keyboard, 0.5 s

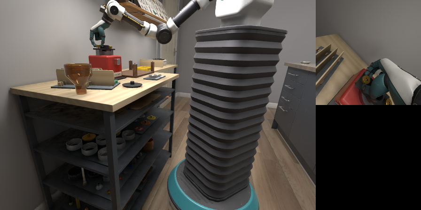R -358 -26 1029, 0 100 0, -99 0 17, 26, tips 16 26 124, 24 67 125, 6 67 125, -10 40 66, -22 39 59. Base. Camera 1025, 1 32 95, 100 -2 0

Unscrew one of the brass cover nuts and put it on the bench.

> a1 r1 s2 x8 thumb 0 3 0 index 0 -5 0 middle 0 -5 0
